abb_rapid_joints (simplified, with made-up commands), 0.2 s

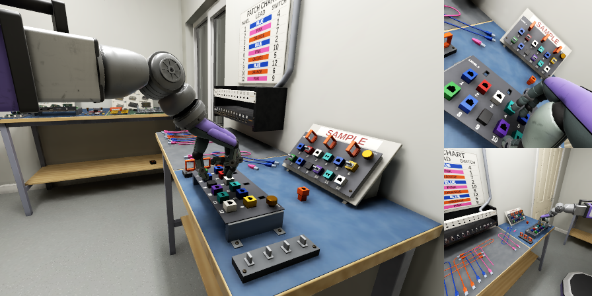R joints -31 88 47 -16 -54 28, 610 308 94, 0 0 -100, 99 15 0, 39, tips 15 21 122, 24 74 123, 6 74 122, -8 31 78, -18 32 70. Torso joints 692. Base. Camera 520 -114 285, 22 93 -29, 97 -23 2
MoveAbsJ [-31.0,88.3,47.1,-16.0,-54.3,27.6], v10, fine, tool0;
g_MoveTo 38.6;
Set_thumb [14.7,20.5,122.0];
Set_index [23.7,74.4,123.2];
Set_middle [6.2,73.7,122.5];
Set_ring [-8.3,31.4,78.2];
Set_little [-18.1,31.9,70.0];
Set_torso [691.7];
Set_base [0.0,0.0,0.0];

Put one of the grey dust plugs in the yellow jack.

MoveAbsJ [-30.9,88.3,46.0,-15.9,-54.2,27.5], v150, fine, tool0;
g_MoveTo 38.1;
Set_thumb [14.9,20.6,122.0];
Set_index [23.7,74.5,123.1];
Set_middle [6.1,73.8,122.5];
Set_ring [-8.4,31.4,78.1];
Set_little [-17.8,32.0,69.3];
Set_base [-7.5,-19.9,0.0];
